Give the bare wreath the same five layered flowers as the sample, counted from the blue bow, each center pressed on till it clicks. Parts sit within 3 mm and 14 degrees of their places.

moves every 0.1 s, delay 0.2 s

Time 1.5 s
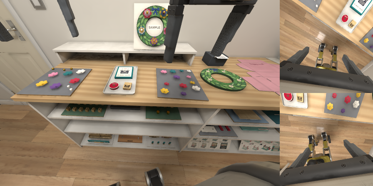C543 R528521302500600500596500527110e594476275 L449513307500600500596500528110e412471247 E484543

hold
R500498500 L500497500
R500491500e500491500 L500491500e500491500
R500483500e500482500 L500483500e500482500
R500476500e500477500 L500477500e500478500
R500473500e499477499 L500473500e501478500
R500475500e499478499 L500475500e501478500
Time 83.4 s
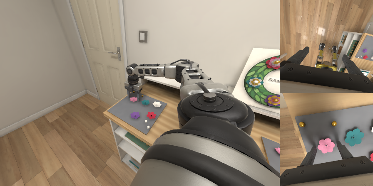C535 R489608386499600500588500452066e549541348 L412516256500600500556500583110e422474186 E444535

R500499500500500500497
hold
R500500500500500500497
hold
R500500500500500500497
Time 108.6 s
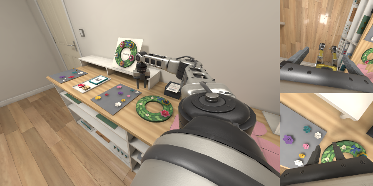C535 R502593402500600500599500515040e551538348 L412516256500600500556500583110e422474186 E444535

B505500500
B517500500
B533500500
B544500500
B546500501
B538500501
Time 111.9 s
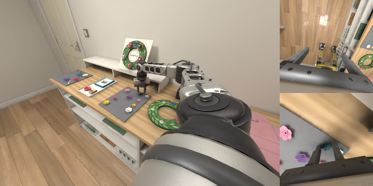C535 R503608402500600500599500515033e549542348 L412516256500600500556500583110e422474186 E444535

hold
R500500500500500500497
hold
hold
hold
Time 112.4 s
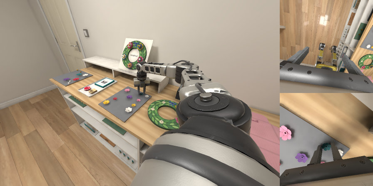C535 R502608402500600500599500515029e549542348 L412516256500600500556500583110e422474186 E444535

R500491500
R500482500
R500475500
R500473500
R501475500
R501482500
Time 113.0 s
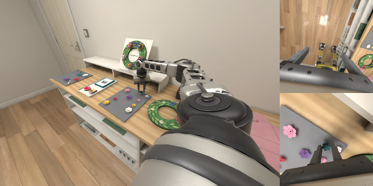C535 R502600402500600500599500515029e550540348 L412516256500600500556500583110e422474186 E444535

R500491500
hold
hold
hold
R500499500 B499500500
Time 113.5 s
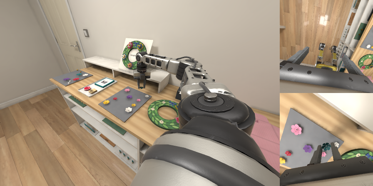C535 R503594402500600500599500515029e551539348 L412516256500600500556500583110e422474186 E444535

B490500500
B475500500
B461500500
B454500500
R501500500 B457500500
B469500500
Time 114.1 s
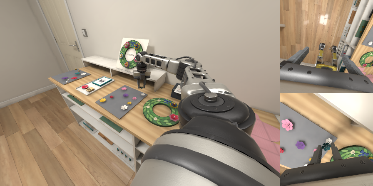C535 R502593402500600500599500515029e550539348 L412516256500600500556500583110e422474186 E444535

B486500500
hold
hold
hold
hold
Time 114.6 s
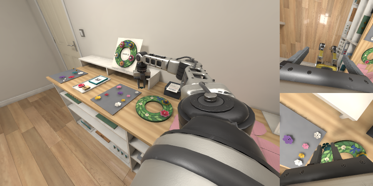C535 R503594402500600500599500515029e551539348 L412516256500600500556500583110e422474186 E444535

hold
hold
R506500491500504500500
R513499481500509500500
R520499471500514500500
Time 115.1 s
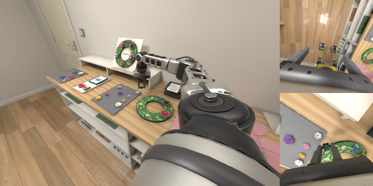C535 R503594401500600500599500514029e551539348 L412516256500600500556500583110e422474186 E444535

R524499464500517500500
R527500460499519500500
R528499459499519500500
R528499459499519500500
R528500458499519500500
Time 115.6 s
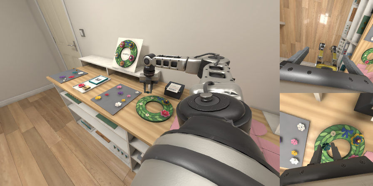C535 R516593382500600500598500482029e572531337 L412516256500600500556500583110e422474186 E444535

R529500457500519500500e531484467
R530501456499518500500e532485462
R528504457499516500500e526485463
R526508461499513500500e521486465
R519512472499508500500
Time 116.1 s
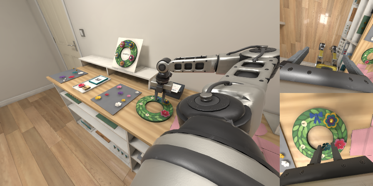C535 R531594359500600500587500450029e589522318 L412516256500600500556500583110e422474186 E444535

R512514483
R505510492
hold
R500500500
hold
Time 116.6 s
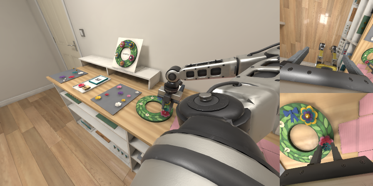C535 R537599350500600500583500444029e593519311 L412516256500600500556500583110e422474186 E444535

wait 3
R500505501
R500510501
R500511501
R500509500
R500508500
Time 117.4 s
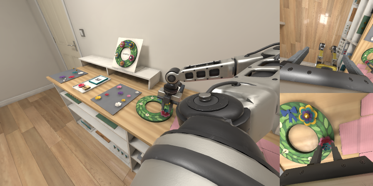C535 R537601350500600499583500445029e592519312 L412516256500600500556500583110e422474186 E444535

R500508500
hold
hold
R500500500
hold
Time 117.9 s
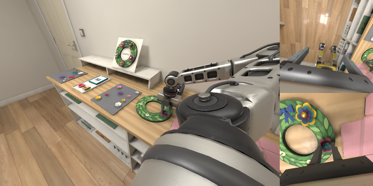C535 R537605350500600500583500445029e591520314 L412516256500600500556500583110e422474186 E444535

hold
R500500500500500500507
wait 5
R500489500
R497479501500500500497
R482475502500498500500
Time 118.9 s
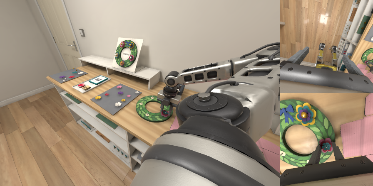C535 R537604350500600499583500445036e592519313 L412516256500600500556500583110e422474186 E444535

R466477504500496500497
R456483506500494500500e482516532
R452488507500492500497
R450491507500490500500
R450492507500490500497
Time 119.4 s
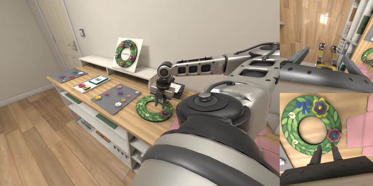C535 R525594352500600500586500449030e588522320 L412516256500600500556500583110e422474186 E444535

R450492507501490500500
R450492507501490500500
R450492507500490500500
R450492507500489500500
R450492507500489500500
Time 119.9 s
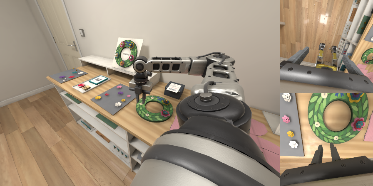C535 R495588356500600500595500467024e563535343 L412516256500600500556500583110e422474186 E444535

R450492507501490500500e450510516
R452492506501490501500
R455492506501491501500
R465494505500493500500
R476496504500495500500
